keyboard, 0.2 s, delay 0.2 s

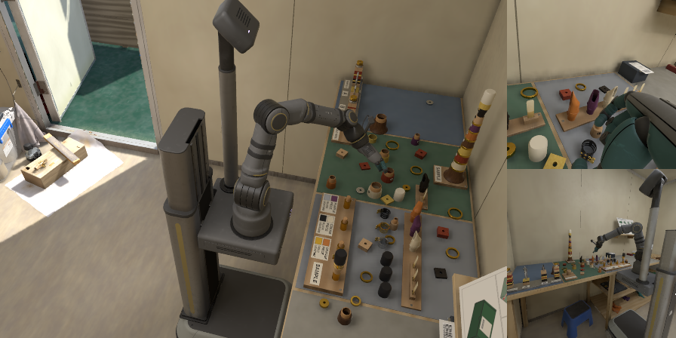R 456 1151 1187, 47 87 18, 36 0 -93, 28, tips 13 11 91, 13 68 91, 6 36 62. Base. Camera 1318, 0 70 71, 100 -1 0

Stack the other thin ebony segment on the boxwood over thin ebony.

> s1 x1 B 0 -33 0.0
